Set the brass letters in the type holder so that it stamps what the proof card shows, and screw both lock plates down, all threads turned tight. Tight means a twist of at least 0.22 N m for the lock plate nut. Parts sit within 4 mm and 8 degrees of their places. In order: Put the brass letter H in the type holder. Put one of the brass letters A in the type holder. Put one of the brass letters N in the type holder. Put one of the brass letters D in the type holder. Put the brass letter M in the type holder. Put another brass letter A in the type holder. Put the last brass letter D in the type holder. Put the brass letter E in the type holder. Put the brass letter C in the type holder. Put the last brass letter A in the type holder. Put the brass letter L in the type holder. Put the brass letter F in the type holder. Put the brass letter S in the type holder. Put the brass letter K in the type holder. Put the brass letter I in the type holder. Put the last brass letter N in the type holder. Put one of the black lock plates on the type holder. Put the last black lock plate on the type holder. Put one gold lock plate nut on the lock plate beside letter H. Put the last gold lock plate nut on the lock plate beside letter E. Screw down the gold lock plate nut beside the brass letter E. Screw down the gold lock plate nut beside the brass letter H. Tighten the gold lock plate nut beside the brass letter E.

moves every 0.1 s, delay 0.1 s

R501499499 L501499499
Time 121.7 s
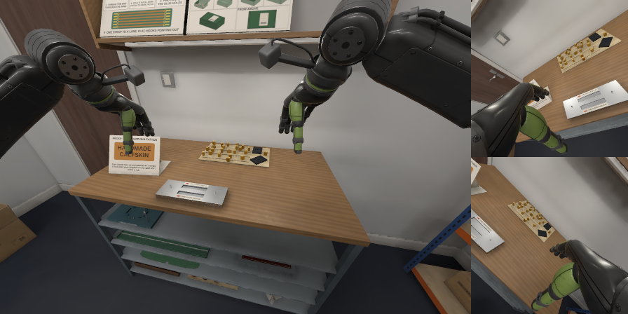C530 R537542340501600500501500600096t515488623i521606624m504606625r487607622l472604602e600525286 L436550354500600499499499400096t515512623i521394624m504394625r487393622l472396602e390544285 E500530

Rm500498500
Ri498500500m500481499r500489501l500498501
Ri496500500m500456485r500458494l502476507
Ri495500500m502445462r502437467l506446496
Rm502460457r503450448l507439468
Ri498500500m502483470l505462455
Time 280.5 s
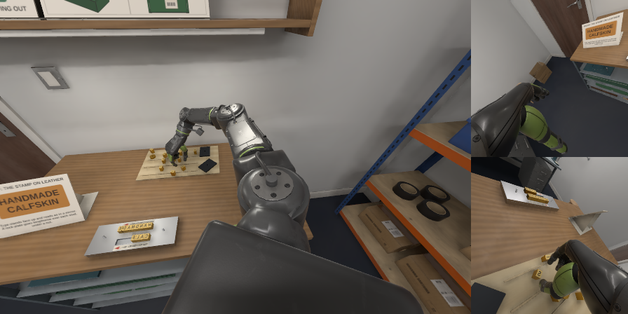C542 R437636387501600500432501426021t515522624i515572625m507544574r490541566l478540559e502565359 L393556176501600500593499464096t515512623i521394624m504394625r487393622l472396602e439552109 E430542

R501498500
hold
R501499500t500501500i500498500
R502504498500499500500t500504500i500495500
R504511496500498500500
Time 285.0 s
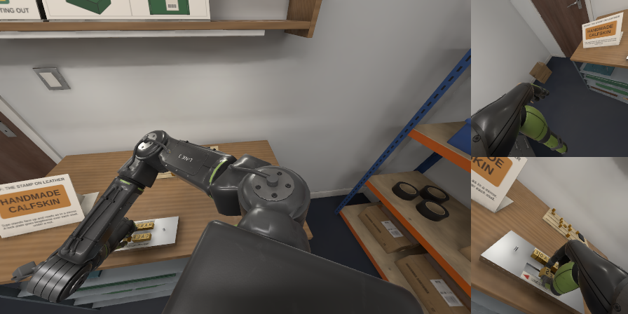C542 R413638302498598518488482598006t516531624i516559626m507544563r490542556l478541551e454570329 L394556176501600500593499464096t515512623i521394624m504394625r487393622l472396602e440553110 E430542

hold
hold
R502499501
R503501502500501500500
R504502502e499498499
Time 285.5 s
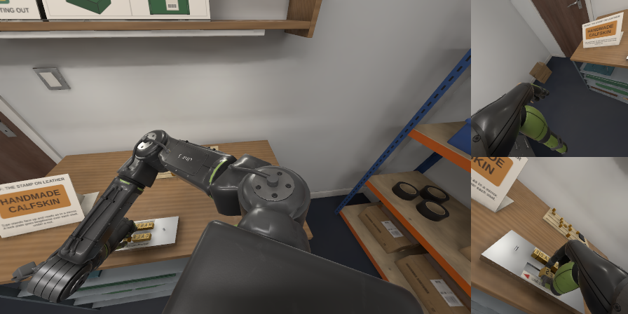C542 R413638302498598518488482598006t516531624i516559626m507544563r490542556l478541551e454569329 L393556176501600500593499464096t515512623i521394624m504394625r487393622l472396602e440552110 E430542

R504503502500501499500e498496498
R503502501e497494497
R502502501e497495497
R501501499
hold
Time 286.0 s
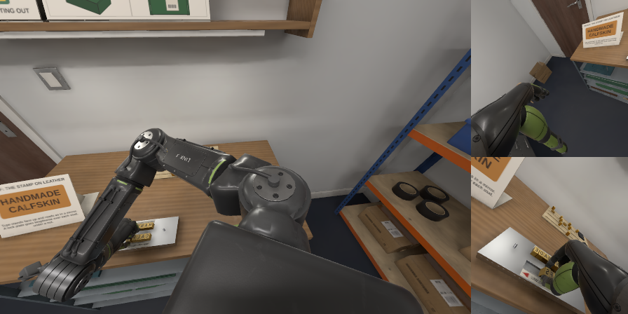C542 R414640302500598518489482598006t516531624i516559626m507544563r490542556l478541551e453568328 L393556176501600500593499464096t515512623i521394624m504394625r487393622l472396602e440552110 E430542

R501499499498500500500
R501500499496500500500
R502501501493500499500
R502502503491500499500
R502502503491500499500
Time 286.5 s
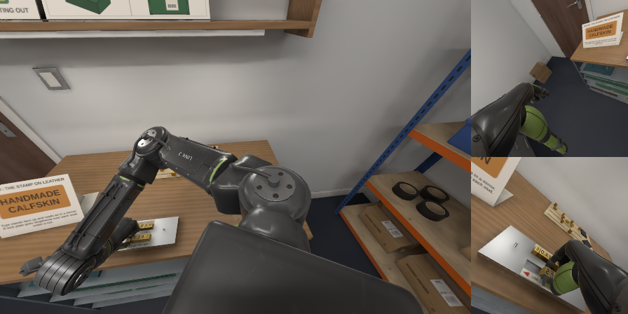C542 R414641302500599511490489599006t516531624i516559626m507544563r490542556l478541551e454567330 L393556176501600500593499464096t515512623i521394624m504394625r487393622l472396602e440552110 E430542

R503502503493500499500
hold
hold
Rt501508498i501490497m500501500r500501500l500501500
R501500500t500503499i500496499
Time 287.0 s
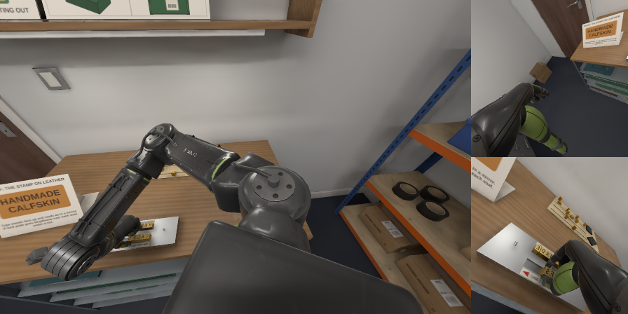C542 R415641302501600503490497599006t516531624i516559626m507544563r490542556l478541551e457568333 L393556176501600500593499464096t515512623i521394624m504394625r487393622l472396602e440552110 E430542

R501499498t500499500i500501500m500499500r500499500l500499500
R502498497t500497500i500503500m500499500r500499500l500499500
R502493497t500495500i500504499
R501487501t500492500i500510499m500500504r500500503l500500502
R500484516499501501500i499510499m500500506r500499503l501499503
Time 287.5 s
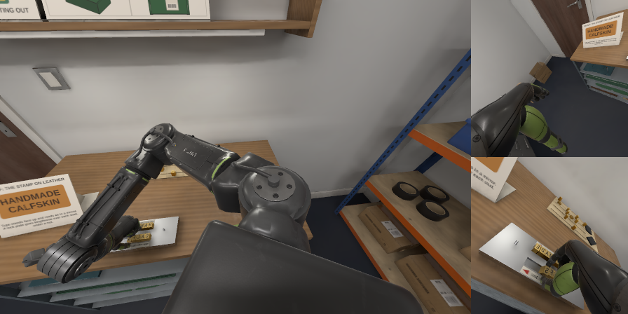C542 R415640301502600503489497599012t516527624i516565626m507544563r490541556l478541551e457567333 L393556176501600500593499464096t515512623i521394624m504394625r487393622l472396602e440552110 E430542

R500485531499502502500t499496501i499507500m500500506r500499507l501498504e516485519
R499489542499502503500i499501500m499500506l501499505
R498493548500503503500i500498500m499500505
R499497552500503503500r500500502l500501503
R498498554500503503500m500500502r500500502l500500502
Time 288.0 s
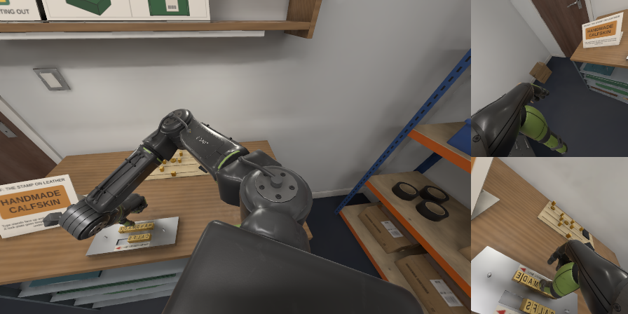C542 R414635321498600502494498600021t515522625i515572625m506543573r490540564l479539558e466562343 L393557176501600500593499464096t515512623i521394624m504394625r487393622l472396602e440553109 E430542

R498499556499504504500r500500502e526494518
R498499558499504504500
R499500559500504504500
R498500559500504504500
R498501559500503504500e517499508
